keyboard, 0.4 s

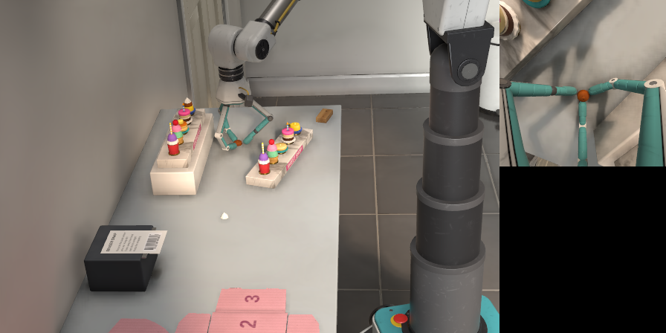R -102 985 1833, 0 100 0, -100 0 2, 24, tips 0 -19 167, 16 9 168, -16 9 168. Base. Camera 964, -4 49 87, 100 8 0

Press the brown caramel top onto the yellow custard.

> x22 thumb 0 5 0 index -4 -2 0 middle 4 -1 0
